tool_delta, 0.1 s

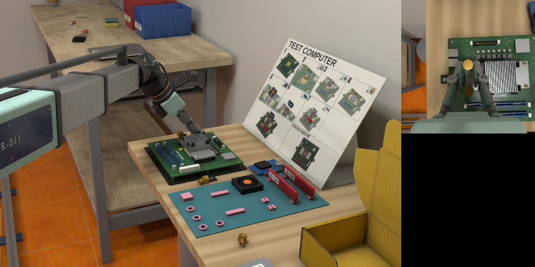R -26 564 1268, 54 81 22, 38 0 -93, 17. Base. Camera 628, 0 42 91, 100 1 0

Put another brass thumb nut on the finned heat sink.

R496500505500500500483 B500500500
